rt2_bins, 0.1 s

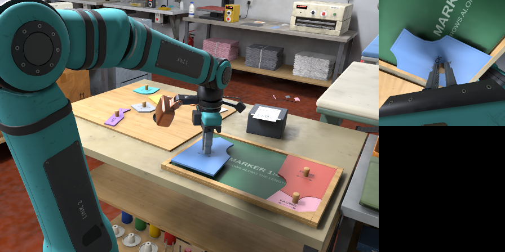R 447 -99 846, -1 0 -100, -87 -49 1, 15. Camera -429 -352 1322, 86 30 -41, 35 -94 5

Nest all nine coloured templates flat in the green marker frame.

0 129 128 126 128 128 130 255
